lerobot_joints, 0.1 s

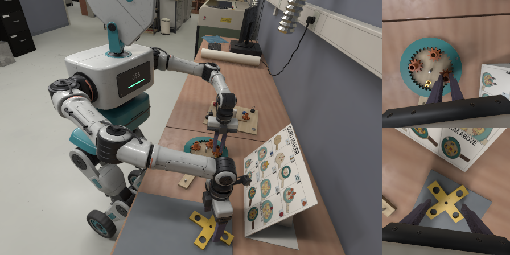R joints 89 21 -102 47 -82 80 -13, 621 -228 44, 0 0 -100, 61 -79 0, 98. L joints 81 27 -84 86 -98 91 -8, 507 117 65, 0 0 -100, 92 40 1, 19. Torso joints 247. Base. Camera 690 -639 730, -32 74 -59, 89 45 8
{"right_j1.pos": 89.0, "right_j2.pos": 21.5, "right_j3.pos": -102.4, "right_j4.pos": 47.3, "right_j5.pos": -81.9, "right_j6.pos": 80.1, "right_j7.pos": -12.6, "right_grip.pos": 77, "left_j1.pos": 81.3, "left_j2.pos": 26.7, "left_j3.pos": -84.3, "left_j4.pos": 85.8, "left_j5.pos": -98.2, "left_j6.pos": 91.1, "left_j7.pos": -8.0, "left_grip.pos": 15, "t1.pos": 246.9, "forward.pos": 0.0, "left.pos": 0.0, "turn_left.pos": 0.0}

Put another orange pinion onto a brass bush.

{"right_j1.pos": 89.0, "right_j2.pos": 21.5, "right_j3.pos": -102.4, "right_j4.pos": 47.4, "right_j5.pos": -81.9, "right_j6.pos": 80.1, "right_j7.pos": -12.5, "right_grip.pos": 77, "left_j1.pos": 81.4, "left_j2.pos": 26.9, "left_j3.pos": -85.2, "left_j4.pos": 86.2, "left_j5.pos": -98.0, "left_j6.pos": 90.3, "left_j7.pos": -24.4, "left_grip.pos": 0, "t1.pos": 246.7, "forward.pos": 0.1, "left.pos": 0.0, "turn_left.pos": 0.0}
